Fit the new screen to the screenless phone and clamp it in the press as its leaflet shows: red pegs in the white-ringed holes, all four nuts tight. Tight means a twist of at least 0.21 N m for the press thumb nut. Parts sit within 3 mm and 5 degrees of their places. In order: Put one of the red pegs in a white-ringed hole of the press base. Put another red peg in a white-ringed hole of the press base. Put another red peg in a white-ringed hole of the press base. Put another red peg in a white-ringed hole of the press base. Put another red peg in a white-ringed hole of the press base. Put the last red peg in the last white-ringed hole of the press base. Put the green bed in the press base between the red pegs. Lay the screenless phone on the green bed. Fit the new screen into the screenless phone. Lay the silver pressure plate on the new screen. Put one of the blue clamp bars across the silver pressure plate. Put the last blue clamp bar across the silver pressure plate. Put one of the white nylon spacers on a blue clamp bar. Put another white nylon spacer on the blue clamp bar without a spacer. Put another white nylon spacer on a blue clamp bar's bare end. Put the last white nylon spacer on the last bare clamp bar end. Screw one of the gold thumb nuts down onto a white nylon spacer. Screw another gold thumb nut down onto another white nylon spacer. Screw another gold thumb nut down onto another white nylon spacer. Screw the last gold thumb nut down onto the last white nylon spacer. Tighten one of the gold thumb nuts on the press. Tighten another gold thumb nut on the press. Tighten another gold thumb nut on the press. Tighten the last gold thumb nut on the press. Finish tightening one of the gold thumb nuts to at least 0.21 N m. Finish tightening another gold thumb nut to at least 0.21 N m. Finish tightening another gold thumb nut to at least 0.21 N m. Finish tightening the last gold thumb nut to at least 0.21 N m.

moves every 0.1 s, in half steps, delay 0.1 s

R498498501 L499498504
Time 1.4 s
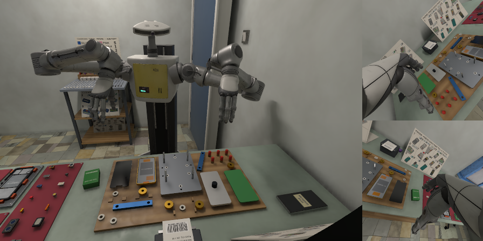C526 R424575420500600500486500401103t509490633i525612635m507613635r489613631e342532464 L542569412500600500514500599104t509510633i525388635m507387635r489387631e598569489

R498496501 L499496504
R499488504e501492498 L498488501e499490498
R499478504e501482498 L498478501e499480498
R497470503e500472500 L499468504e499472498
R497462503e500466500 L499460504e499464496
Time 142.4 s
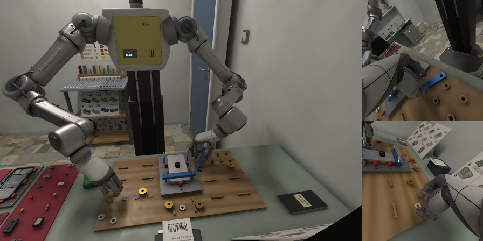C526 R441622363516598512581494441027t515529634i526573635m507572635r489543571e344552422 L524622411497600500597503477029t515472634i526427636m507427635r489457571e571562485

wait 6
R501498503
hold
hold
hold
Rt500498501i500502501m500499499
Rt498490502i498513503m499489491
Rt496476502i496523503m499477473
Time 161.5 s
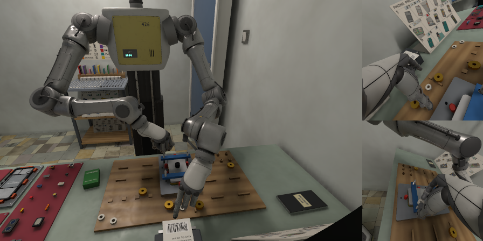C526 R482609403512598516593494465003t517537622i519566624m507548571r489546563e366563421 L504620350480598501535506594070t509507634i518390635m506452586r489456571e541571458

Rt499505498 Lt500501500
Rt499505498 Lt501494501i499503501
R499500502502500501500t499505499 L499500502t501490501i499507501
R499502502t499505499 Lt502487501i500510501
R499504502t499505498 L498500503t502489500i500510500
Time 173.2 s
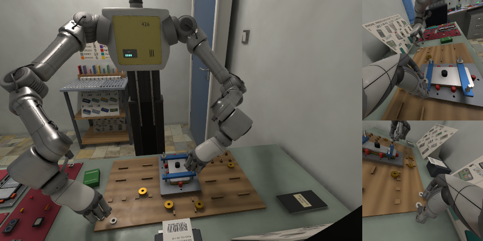C526 R438624340512598516593494464015t516529622i517573624m507547580r489544572e362541405 L514612380476595522577504564003t518462622i519434624m507452571r489454563e565561468

R501518503 L501518503t499496498
R501520503498500499500 L500518504t499496498
R501514503 L498512503t499496498
R499508502 L499508502t499496499
Lt499496499
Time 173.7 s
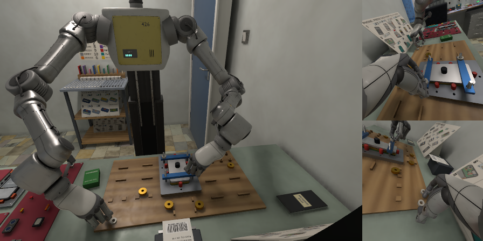C526 R438629340512598516593494464015t516529622i517573624m507547580r489544572e364544406 L514617380476595522577505564003t518462622i519434624m507452571r489454563e563562469

Lt499496499
Rt500502500i500498500 Lt499497499i500503499
Rt501505500i501494500 Lt500499500i500501500
Rt501505500 Lt500501500i500499500
Rt501505500i501494500
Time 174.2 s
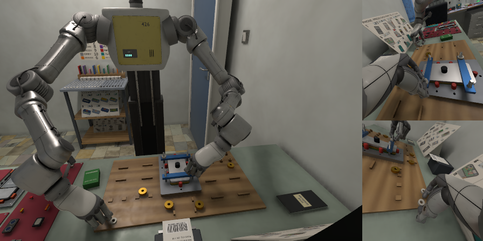C526 R438629340512598516593494464012t516530622i518571624m507547580r489544572e365545406 L514617380476595522577504564003t518462622i518434624m507452571r489454563e563562468

Rt501505500i501494500 Lt500502500i500498500
Rt501505500i500494500 Lt499505500i499496500m500500504r500501503
Rt500501500i500499500 Lt499508500i499493500m500500506r500501505
Rt500504499i500496498r500500499 Li499495500m500500506r500501505
Rt500505498i501495497m500500497r500500497 Li500498500m500500502r500501504
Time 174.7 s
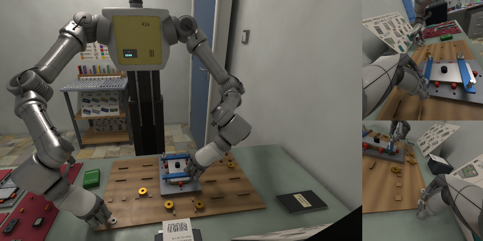C526 R438629340512598515593494464004t517535623i518565625m507547580r489544572e365544406 L514617380476595522577504564010t517467622i518430624m507453575r489455566e563562468

Rt501506498i501494497 Lm500500502r500501503
Rt500506498m500500496r500500497 Lm500500502
Rt501507498m500500497r500500497 Lm500500503
Rt500507498i501493497m500500497r500500497
Rt500508498i501492497m500500497r500500497
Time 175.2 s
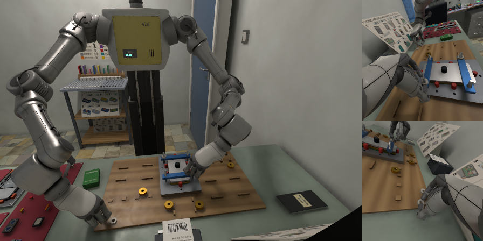C526 R438629340512598515593494464003t517536622i519564624m507547575r489544568e365544406 L514617380476595522577504564015t516471622i518427624m507453579r489457571e563562468

Rt501509497m500500497r500500497
Rt501510497i502491496m500500497r500501497 L501492498498494499500
L507486493499486497500
R498498503t501510497m500501497r500501498 L516488486500476493500
R500492504 L520494480499468490500
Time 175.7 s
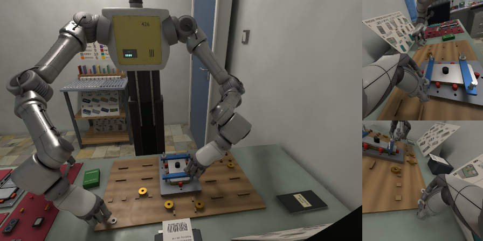C526 R438629340512598515593494464003t517536623i519564624m507547571r489544563e365544406 L514616379476595521574504567015t516471622i518427624m507453580r489457571e564562469

R500476504t500510497m500501498r500501498 L522496476498464489500
R506458509t501510497e482476491 L522496476498464489500
R528456530t501510496m500501499r500501499 L521496478498464489500
R554464553t501510496 L521498478498462489500
R567474569t501510496 L524496477496462488500
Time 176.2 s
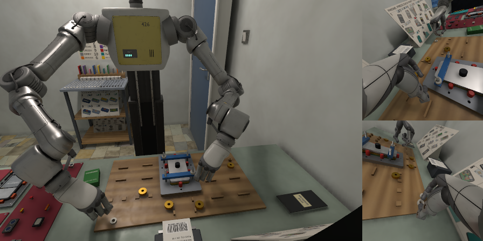C526 R441622343512598515593494464004t517536623i519564624m507548568r489546561e360540405 L521615372480597513550498587015t516471622i518427624m507453580r489457571e563565473

R570476573t501509497 L525496476496462488500
R573478575t500509497 L523498475498462489500
R572480572t501509497 L522500476499462487500
R572480572t501510497 L521498475499462487500
R571478574t501510497 L521496475497462486500
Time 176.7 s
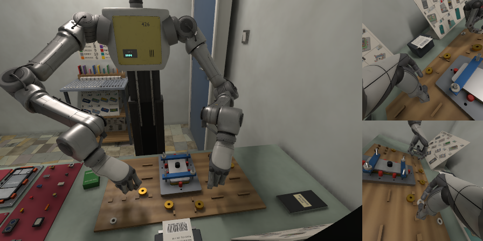C526 R460616361512598515593494464004t517536623i519564624m507549568r489546560e359542406 L528615365486599506517497599015t516471622i518427624m507453580r489457571e557569473

R573478575t501509497 L523496475497464486500
R571480574t501508497i501492497 L522498476499464487500
R572478572t500504499 L521498475498462489500
R572478572t500497502i499504503m500498512r500497511 L521498475498464489500
R552484552t500501502i499501503 L512498484498476492500
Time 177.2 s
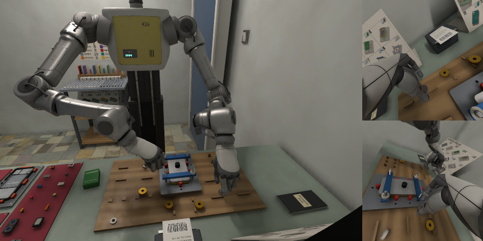C526 R479611380512598515593494464000t519544620i520556621m507549568r489546560e367550410 L534615358495600501482498598015t516471622i518427624m507453580r489457571e548573469

R523492524t500502501i499499502 L503498495499490494500
Rt500501500i500498500
Rt500504499i501496498r500501500
Rt501507497i502493496m500500497r500500497 L499498502500500500500
Rt501509497i502492496
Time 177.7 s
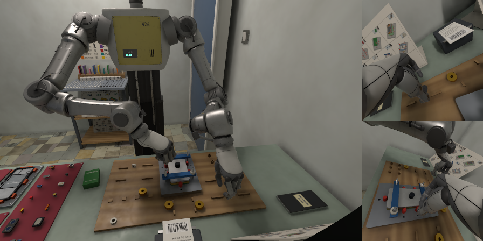C526 R486609387512598515593494464000t519544622i519558624m507547580r489543571e371554411 L536615356498600500472499596015t516471622i518427624m507453580r489457571e544574467

Rt500502499i500497499m500500496r500500497
Rm500500497r500500497
Ri499498499m500500497r500500497
Ri500498499r500501498
R496498502
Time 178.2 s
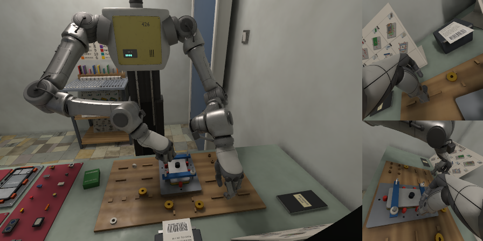C526 R486609386512598516593494464000t519544622i519557624m507547574r489543566e371554411 L536615356498600500472499596015t516471622i518427624m507453580r489457571e544574467

R483494501497498501500
R464492501496496502500t500502499
R436488500495494504500
R416484501492492505500
R406482499491490506500
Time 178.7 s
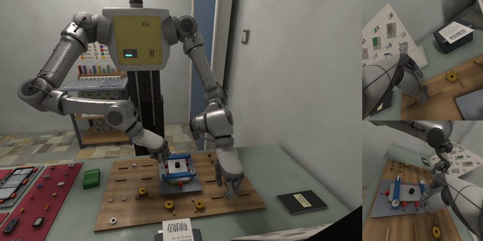C526 R479608386510599513594494467000t519544622i519557624m507547573r489544565e365551411 L536615356498600500472499596015t516471622i518427624m507453580r489457571e545574467

R403482500491490506500
R403482500493490507500
R403482500493490507500
R404480498491490506500
R407482500491490506500
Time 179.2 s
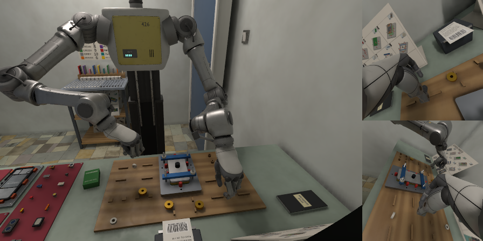C526 R454603385504600505597497475000t519544622i519557624m507547573r489544565e343541413 L536615356498600500472499596015t516471622i518427624m507453580r489457571e545574467

R428486501494492506500
R452490500497494505500
R474494500
R490498501
hold
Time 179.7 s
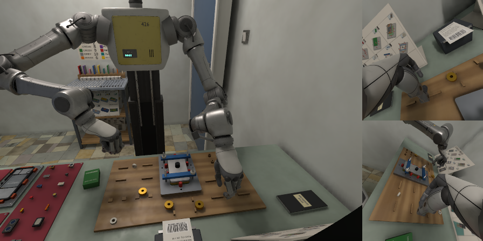C526 R437600384501600500598499481000t519544622i519557624m507547573r489544565e331532417 L536615356498600500472499596015t516471622i518427624m507453580r489457571e544574467

R499498502
hold
hold
hold
R506514516504498498500t500500499i500500499m500500501
R515530533508498495500t499494500i500507500m499500502r500500502
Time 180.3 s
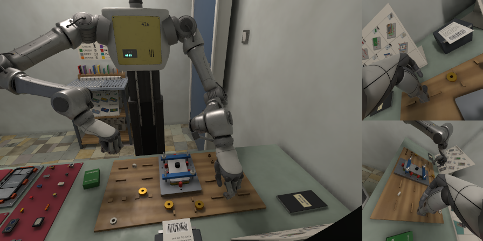C526 R436600385500600500598500482000t519544622i519557624m507547573r489544565e331531417 L536615356498600500472499596015t516471622i518427624m507453580r489457571e544574467

R523550550513496494500t498486500i499514500m499500505r500499505
R527564562514496492500t497484500i498516500m499500506r500499506
R530570569517496492500t498489500i498511500m500499503
R529568566517496492500m500500502
R520558546512496493500
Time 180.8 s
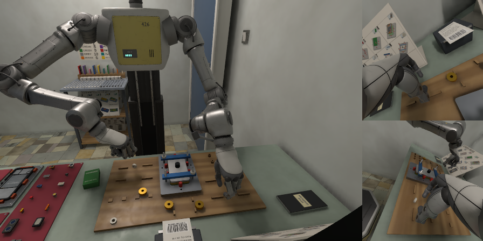C526 R443616399506599514599496485016t516528622i518574623m506546579r489543572e334541420 L536615356498600500472499596015t516471622i518427624m507453580r489457571e544574467

R512546526505498496500 L499498502
R504534512e513512499
R498528506i500499500e509506496
R499518502501500498500t500501500e508504498
R499512502
